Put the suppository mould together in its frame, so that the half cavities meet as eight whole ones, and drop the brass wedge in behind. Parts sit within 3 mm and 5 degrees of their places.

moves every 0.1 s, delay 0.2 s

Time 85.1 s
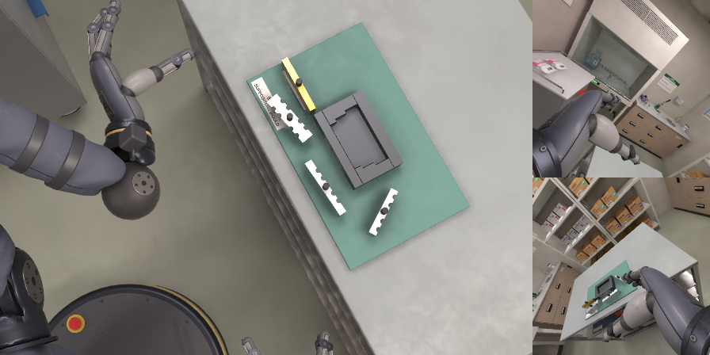C580 R508768233486532594597526505096t515488623i521606624m504606625r487607622l472604602e492807133 L460726338550524583584510447096t515512623i521394624m504394625r487393622l472396602e394681304

hold
Lm500502500
Li498500500m500519499r500511501l500502501
Li496500500m500544485r500542494l502524507
Li495500500m502555462r502563467l506554496
Lm502540457r503550448l507561468
Li498500500m502517470l505538455
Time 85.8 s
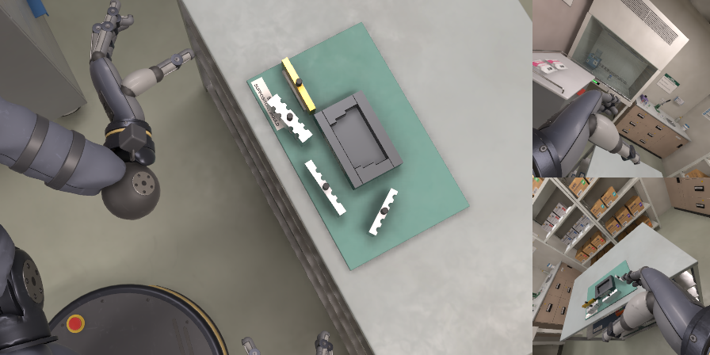C580 R508768233486532594597526505096t515488623i521606624m504606625r487607622l472604602e492807133 L460726338550524583584510447085t515512623i518395624m504429617r487424620l473412608e394681304

Ll501510466
Lm500501494l500499484
Lm500500495r500499495
L500501500l501500497
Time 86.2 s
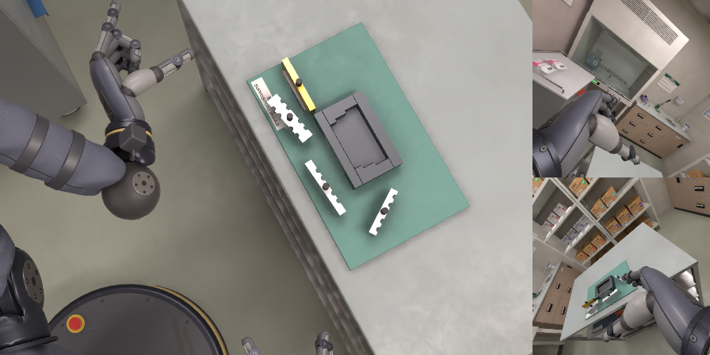C580 R508768233486532594597526505096t515488623i521606624m504606625r487607622l472604602e492807133 L460726338550524583584510447071t515512623i515395624m506457578r490461571l478461563e394681304

L500504501497500499500r500500498
L500511502493500498500r500500499e497504503
L500518503489499496500e496506505
L500526503485499494500e495509508
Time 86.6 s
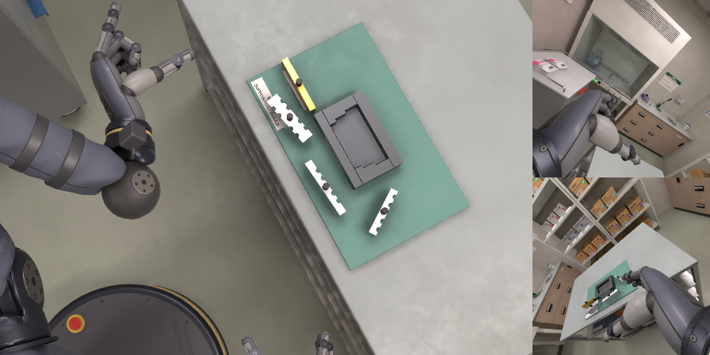C580 R508768233486532594597526505096t515488623i521606624m504606625r487607622l472604602e492807133 L460727338550526583584508447072t515512623i515394624m506456574r490460567l479461560e394681305

L501533502481499491500e492512510
L503539499476498489500e491515512
L505544494472497487500e490518514
L508548488468496485500e490521515
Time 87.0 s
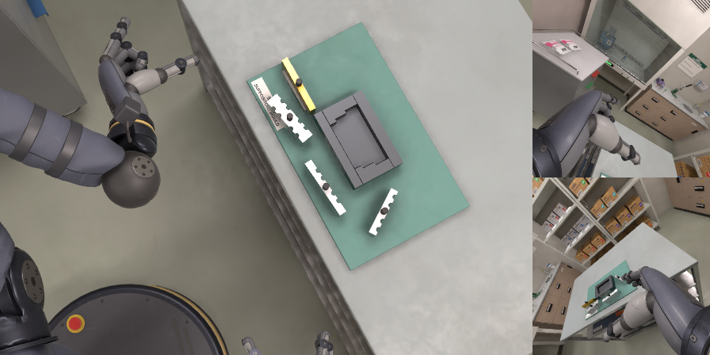C580 R508768233486532594597526506096t515488623i521606624m504606625r487607622l472604602e492807133 L461740339552540576585485449072t515512623i515394624m506456574r490460566l479461560e392685308

L512550480464495482500e489524516
L517548472461493479500e489528517
L523543463458490477500e490531518
L529535455454488476500e492535518
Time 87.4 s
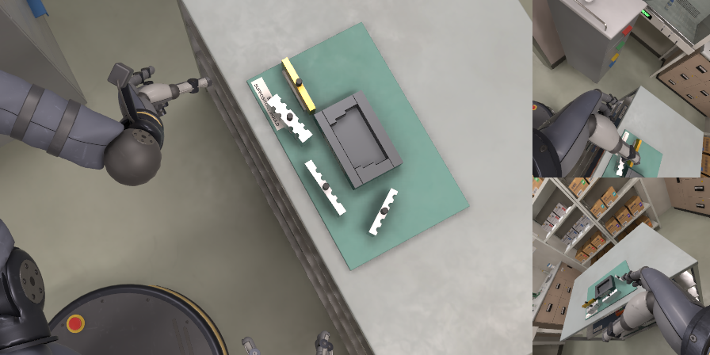C580 R508768233486532594597526505096t515488623i521606624m504606625r487607622l472604602e492807133 L466762331560558555578444473072t515512623i515394624m506456574r490460566l479461560e388694315

L535524450451486475500e493538517
L540511448449483475500e495540517
L545496450447480475500e498542516
L548482456444477477500e501545515
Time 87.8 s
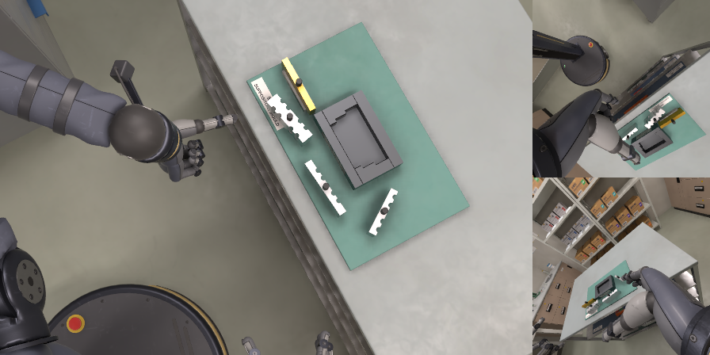C580 R508768233486532594597526505096t515488623i521606624m504606625r487607622l472604602e492807133 L482775307577560523545424546072t515512623i515394624m506456574r490460566l479461560e384713324

L549471465442475479500e504547513
L549463478441474482500e507546511
L547460492440473485500
L545462506440473489500
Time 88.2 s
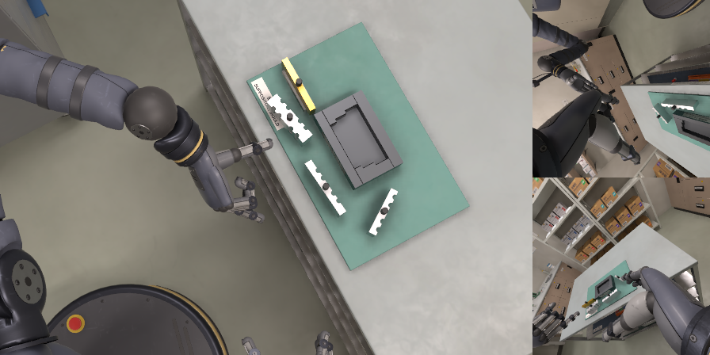C580 R508768233486532594597526505096t515488623i521606624m504606625r487607622l472604602e492807133 L501766293587548510504472596072t515512623i515394624m506456574r490460566l479461560e385727328

L542469517440474493500
L540479525441474497500
L537491531443475501500
L534504530445477504500e525538498
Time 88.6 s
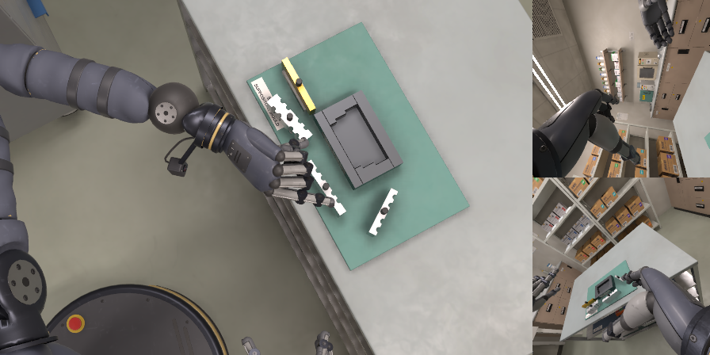C580 R508768233486532594597526505096t515488623i521606624m504606625r487607622l472604602e492807133 L519751297590543506468558575072t515512623i515394624m506456574r490460566l479461560e391746331

L531518526447479507500e527539495
L528529520451481510500e528535493
L525536513455483513500e528530492
L521540504458485515500e527525492
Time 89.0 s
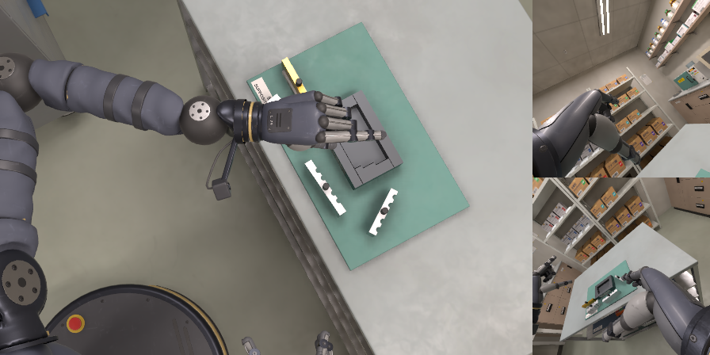C580 R508768233486532594597526505096t515488623i521606624m504606625r487607622l472604602e492807133 L535757309584553495446584488072t515512623i515394624m506456574r490460566l479461560e405765330

L517542495463488516500
L514541488468490516500
L510539484472491516500
L507535481476493515500
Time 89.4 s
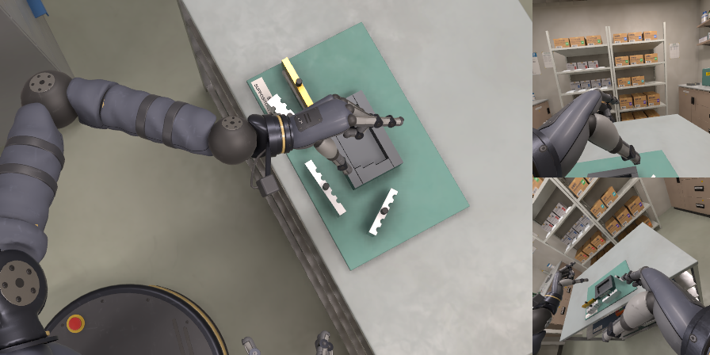C580 R508768233486532594597526505096t515488623i521606624m504606625r487607622l472604602e492807133 L542773309575563478438553442072t515512623i515394624m506456574r490460566l479461560e413773327

L504529480480495514500e517508493
L502524481484497512500
L501518484488498510500
L500513487491498508500
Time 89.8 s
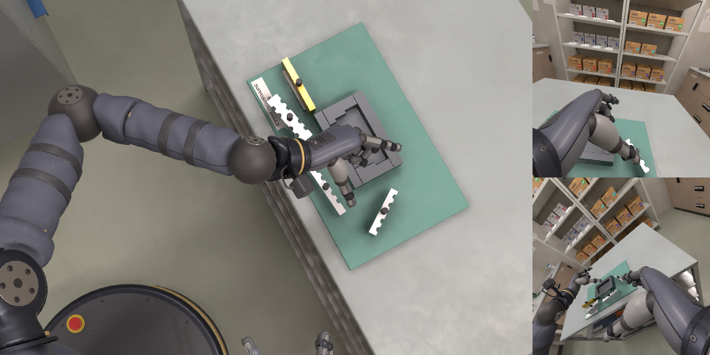C580 R508768233486532594597526505096t515488623i521606624m504606625r487607622l472604602e492807133 L544788300563567462438515423072t515512623i515394624m506456574r490460566l479461560e422779323

L500508492495499505500
L500504496498500502500
hold
hold
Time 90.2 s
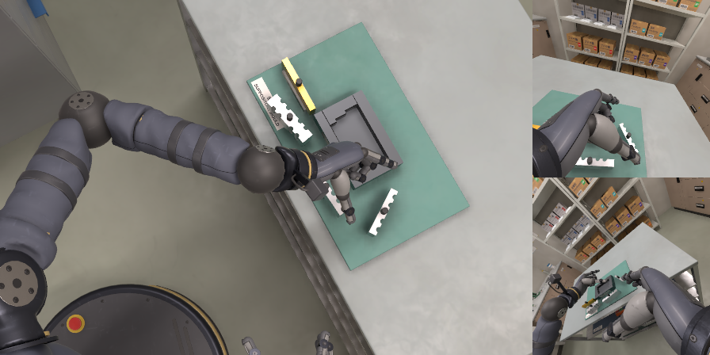C580 R508768233486532594597526505096t515488623i521606624m504606625r487607622l472604602e492807133 L544793295558568455438500421072t515512623i515394624m506456574r490460566l479461560e426781321

L500500501t500495501i500504501
L500503500t500488502i500511502
L499508500t500488501i500512501
L499512500t500488500i500513500
L499516501t500490500i500511500
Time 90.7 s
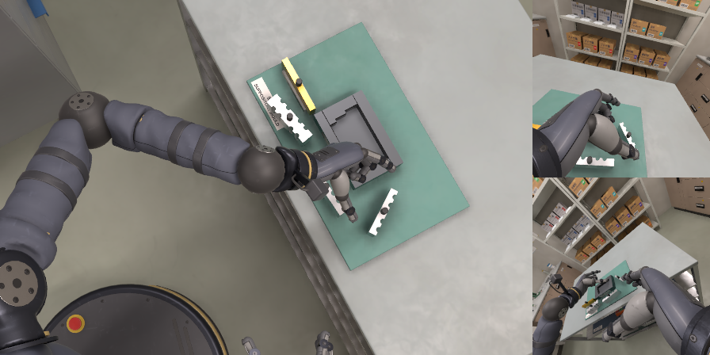C580 R508768233486532594597526505096t515488623i521606624m504606625r487607622l472604602e492807133 L544794295558568455438500421059t515504625i515403626m506456574r490460566l479461560e426781321

L500518500t500489500i500512500
L500516500t500488500i500512500
L500513500t500490500i500512500
L499508500t500491500i500512500
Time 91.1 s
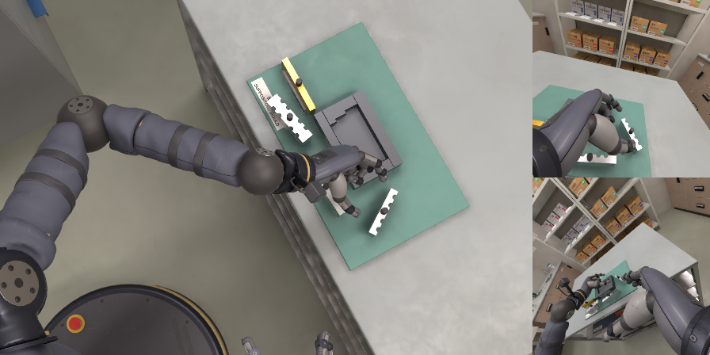C580 R508768233486532594597526505096t515488623i521606624m504606625r487607622l472604602e492807133 L544802295558568455438500421035t515488625i515420625m506456574r490460566l479461560e424784320

L500503500t500491500i500512500
L500501500t500491500i500505500
Lt500490500i500506500
Lt500496499i500506499l500499499
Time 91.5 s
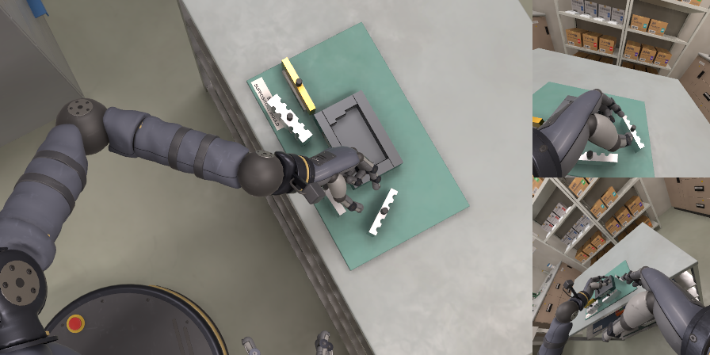C580 R508768233486532594597526505096t515488623i521606624m504606625r487607622l472604602e492807133 L544804295558568455438500421018t515478625i516433626m506457574r490460566l479461560e424785319

Lt501484495i502520494m500500497r500500497l500499498
Lt500496499i500504499m500499500r500500499l500499500
Lt501487497i502510497m500500498r500500498l500500499
Lt499505502i498490503m500500502r500500502l500501501
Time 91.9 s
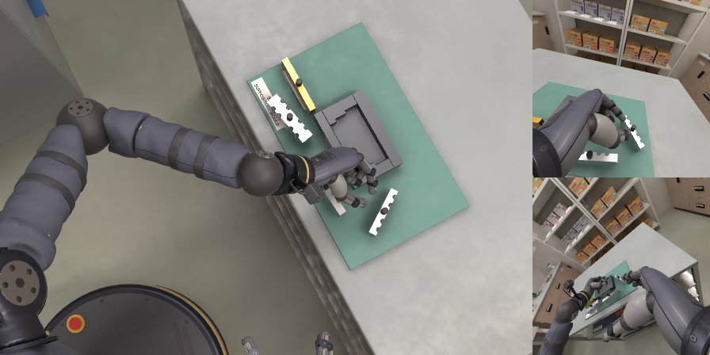C580 R508768233486532594597526505096t515488623i521606624m504606625r487607622l472604602e492807133 L544805295558568455438500421000t516464622i517447622m506456573r490460565l479460559e424785319

hold
Ll500500501
L502502499
L504506498
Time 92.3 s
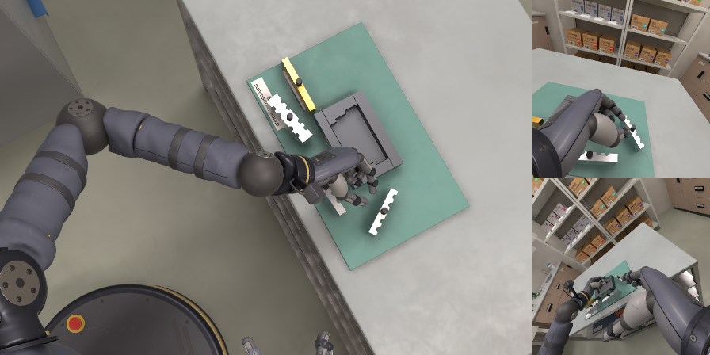C580 R508768233486532594597526505096t515488623i521606624m504606625r487607622l472604602e492807133 L544805295558568455438500421005t515467624i516439625m506456574r490460566l479461559e424785319

L508513496e507505495
L512519494e510508492
L514520493e512510489
L514519493e512510489
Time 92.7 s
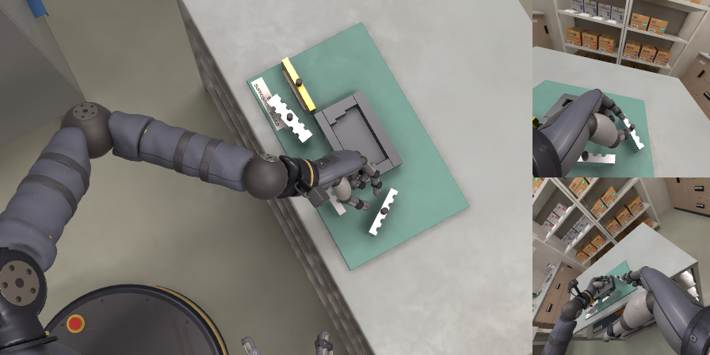C580 R508768233486532594597526505096t515488623i521606624m504606625r487607622l472604602e492807133 L546809294557568455438500421007t515469624i515438625m506456575r490460566l479461560e425787318

L511515494
L507510495
L504505497
L502503498t500497500i500504500
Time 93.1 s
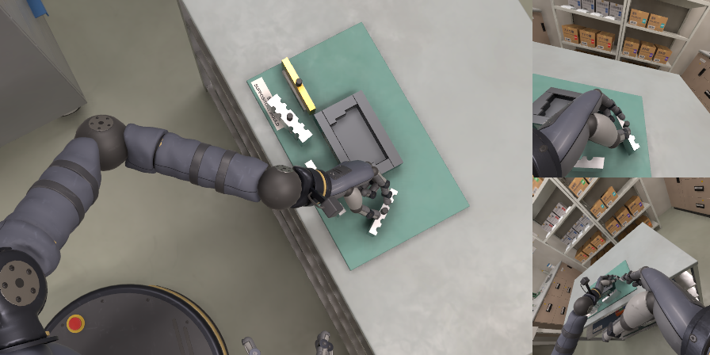C580 R508768233486532594597526505096t515488623i521606624m504606625r487607622l472604602e492807133 L552816291557568455438500421007t515469624i515438625m506456575r490460566l479461560e430791314

Lt500496500
L500501500t500496500i500505500
Lt500496500i501505500
Lt501500500i500501500
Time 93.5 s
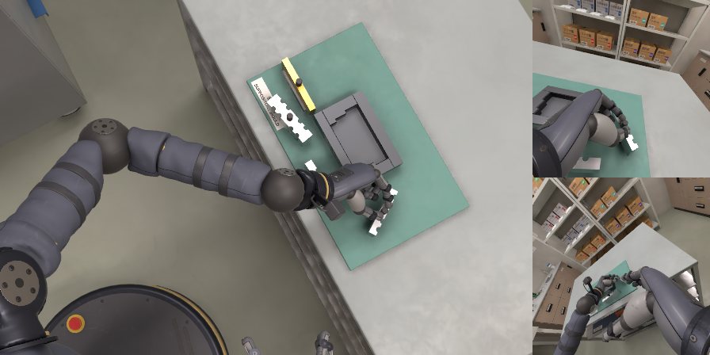C580 R508768233486532594597526505096t515488623i521606624m504606625r487607622l472604602e492807133 L553817290558568455438500421003t515467624i516441626m506456575r490460566l479461560e431792313

Lt501495499i501506498m500500499r500500499l500500499
Lt501490497i502510496m500500497r500500497l501500497
Lt501488496i502512496
L500497500i502510496m500500497r500500497l501499497
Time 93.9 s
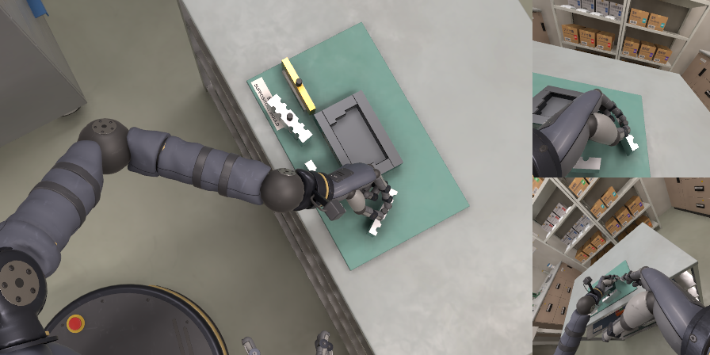C580 R508768233486532594597526505096t515488623i521606624m504606625r487607622l472604602e492807133 L553817290558568455438500421001t515466624i516443626m506456574r490460566l479461559e431792313

L499492501500499500500t500488496i501511496m500500497r500500497l501500497
L497481505499495500500t501489497m500500497r500500497l500500498
L495473510499491501500m500500497r500500497l500500498
L491470517498485502500m500500497r500500497l500500498
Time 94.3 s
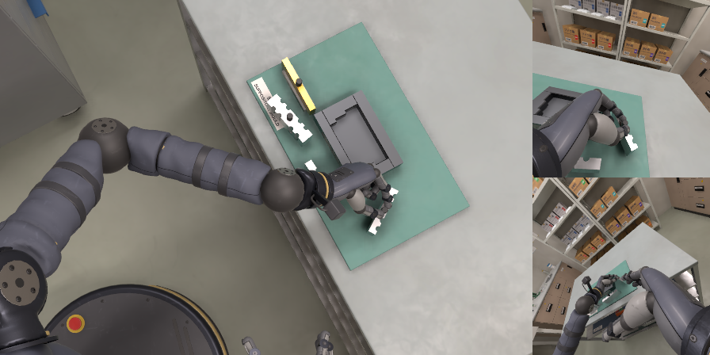C580 R508768233486532594596526505096t515488623i521606624m504606625r487607622l472604602e492807133 L552815291558568456440500420000t515465624i516443625m506456570r490460562l479460555e431792313

L487473524497479502500m500500497l500499498
L485481527496475502500m500500497r499499498l500499498e502499500
L485490529496473502500e504501498
L485497530496473502500i502510497m500500497r500499498l500499499e505504495
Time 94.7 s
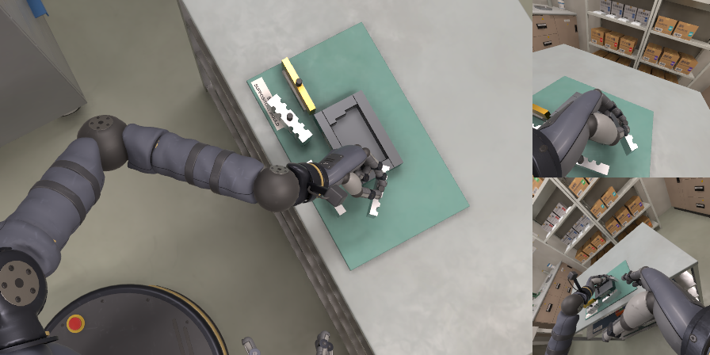C580 R508768233486532594597526506096t515488623i521606624m504606625r487607622l472604602e492807133 L548804300566568469462495408000t515465624i516443625m506456566r491460559l479460553e431790314

L485504529495473502500e505506493
L485508528495473501500e506507492
L486509526496475501500t502490497m500499499r499499499l500499499e507506492
L489507521497479501500
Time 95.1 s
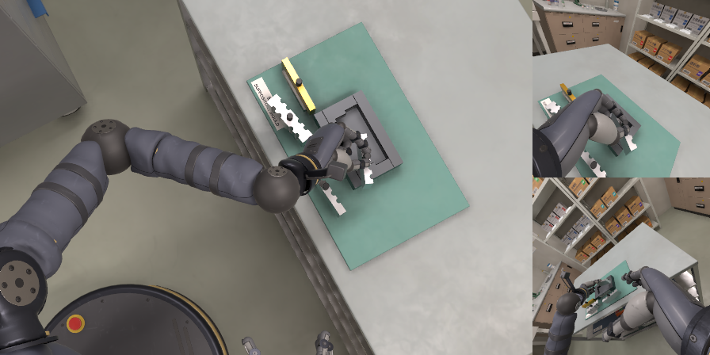C580 R508768233486532594597526505096t515488623i521606624m504606625r487607622l472604602e492807133 L542803313572568492501488401000t515465624i516443626m506456563r490459557l478459551e433792312

L492504516497484500500
L495502510498490500500
L498501505
L500500501500499500500
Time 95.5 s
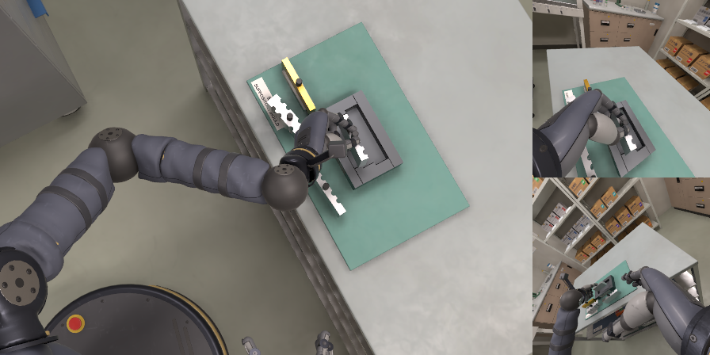C580 R508768233486532594597526505096t515488623i521606624m504606625r487607622l472604602e492807133 L537806323572569509529483406001t515465624i517443626m506455563r490458556l478458551e435794309

hold
hold
hold
hold
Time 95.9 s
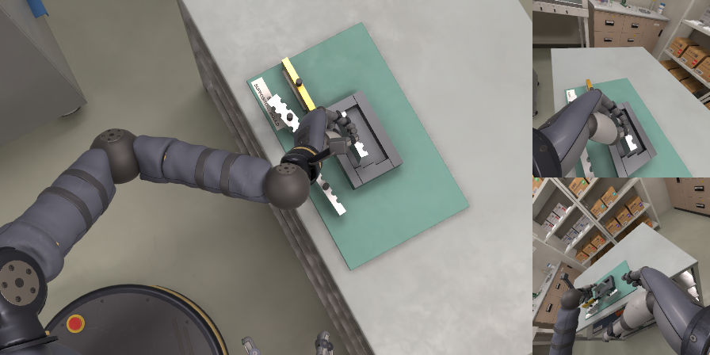C580 R508768233486532594597526505096t515488623i521606624m504606625r487607622l472604602e492807133 L537806323572569511531483406001t515465624i517443626m506455563r490458556l478458551e436794309

L499500500
L499500500499499500500
L499501499499498500500
L500501498498498500500
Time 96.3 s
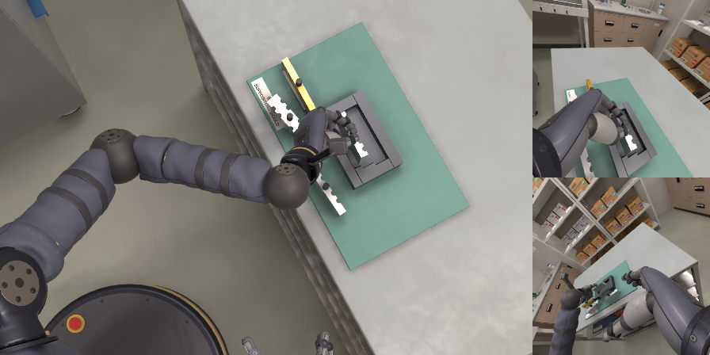C580 R508768233486532594597526505096t515488623i521606624m504606625r487607622l472604602e492807133 L537806323572569511531483407001t515465624i517443626m506455563r490458556l478458551e436794309

L500503498498498500500
L500504499
L499505499
L499505500
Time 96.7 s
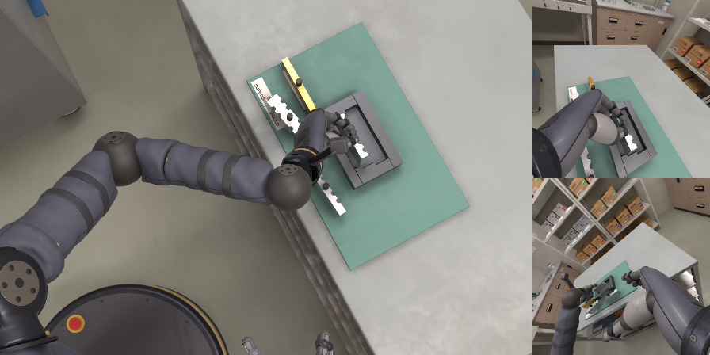C580 R508768233486532594597526505096t515488623i521606624m504606625r487607622l472604602e492807133 L537807323571569511534480408001t515465624i517443626m506455563r490458556l478458551e437795308

L500504500503500502500
L500503500506500503500
L500502499508500504500t503490497i501511496r500499500
L500502498509500505500
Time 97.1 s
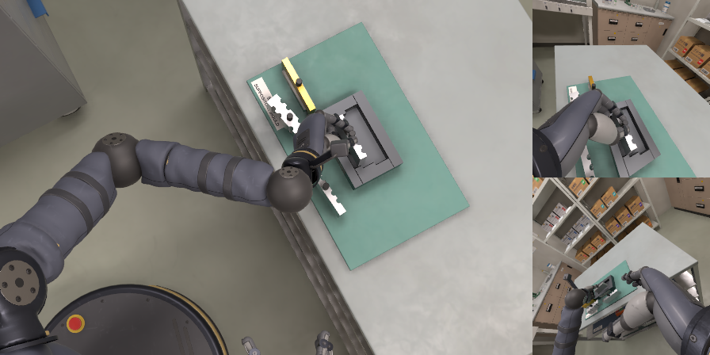C580 R508768233486532594597526505096t515488623i521606624m504606625r487607622l472604602e492807133 L537809323570570513534484407001t515465624i517443626m506455563r490458556l478458551e436795307

L500502498506500503500
L500503498503500502500
L499503497
L498503497501501500500
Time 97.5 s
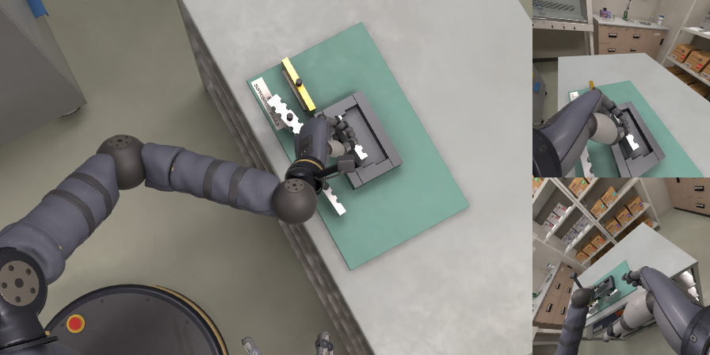C580 R508768233486532594597526505096t515488623i521606624m504606625r487607622l472604602e492807133 L537811323566572520535495406001t516465624i516443626m506455563r490457556l478458551e438795306

L498503497e497499502
L498503497
L498503498
L498504498
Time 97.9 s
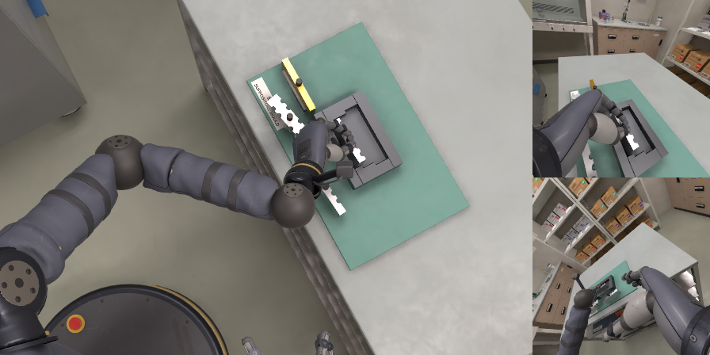C580 R508768233486532594597526505096t515488623i521606624m504606625r487607622l472604602e492807133 L536812321566572521534496406001t516465624i516443626m506455563r490457556l478458551e438796307

L499503498
L500502499
hold
hold
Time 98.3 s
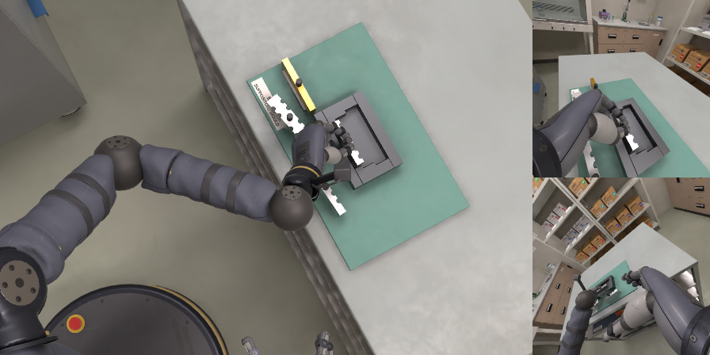C580 R508768233486532594597526505096t515488623i521606624m504606625r487607622l472604602e492807133 L536814321566572521534496406001t516465624i516443626m506455563r490457556l478458551e437796306

Lt501492498i501508498
Lt500497499i500503499
L500499500t500501500i500499500
L500499500t500502500i500498500
L500498500t501503500i500497500
L500496500t500503500i499497500
L499492500t500502500i499497500m500500501
L497490501m500499503r500502503l500501501
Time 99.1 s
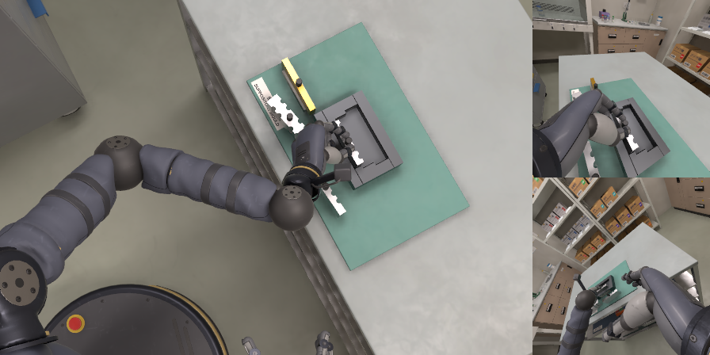C580 R508768233486532594597526505096t515488623i521606624m504606625r487607622l472604602e492807133 L536813321566572521534496406005t515468624i516441626m506455563r490457556l478458551e437796306

L491490502501499499500i500498500m500501506r500502506l500501504
L482492504501498499500m500502508r500501504l500502504
L467495508501497500500r500500503l501502506e474498513
L455498511502496500500m500500502r500500502e463496517
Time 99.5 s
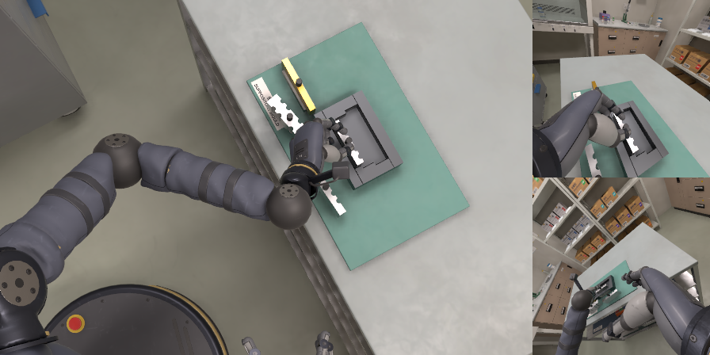C580 R508768233486532594597526505096t515488623i521606624m504606625r487607622l472604602e492807133 L534810321566572521534496406008t516469624i515438626m507455566r490459559l478459552e436795307

L449499512502496499500m500500502l501501504e457494518
L450500511502495499500m500500502r500500502e456492516
L458500510502496500500r500500502
L469500508501497500500m500500502r500500502
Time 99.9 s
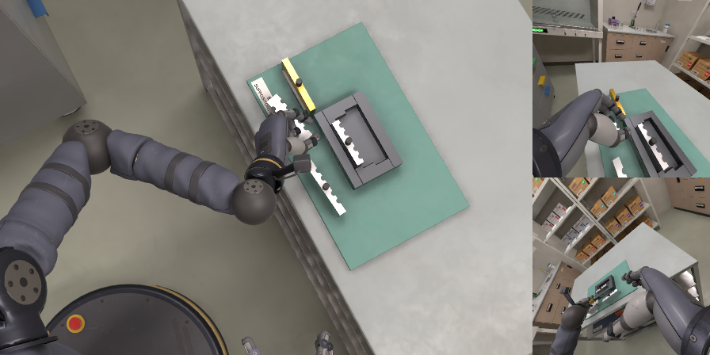C580 R508768233486532594597526506096t515488623i521606624m504606625r487607622l472604602e492807133 L516808325566571527539498408008t515469624i515437626m507456571r490459563l479461558e421794314

L482501504r500500502
L491501502500499501500
hold
hold
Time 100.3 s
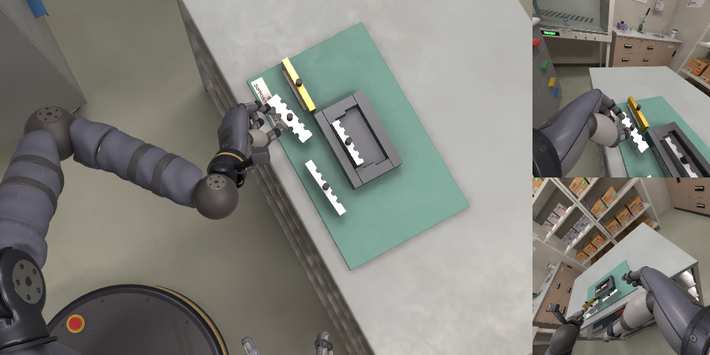C580 R508768233486532594597526506096t515488623i521606624m504606625r487607622l472604602e492807133 L502808329565570531543500410008t515469624i515437626m507457574r490459565l479461559e409790318

hold
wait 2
L502503501
L506506503
L511511505
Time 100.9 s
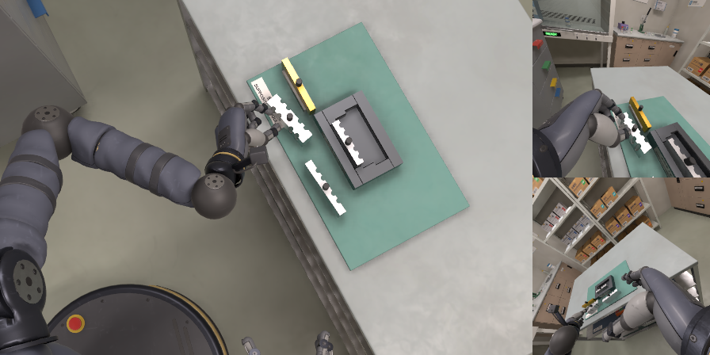C580 R508768233486532594597526505096t515488623i521606624m504606625r487607622l472604602e492807133 L501809329564570531544500410008t515469624i515437626m507457574r490459566l479461559e408790318

L515515507
L514515507
L511512505
L507508503
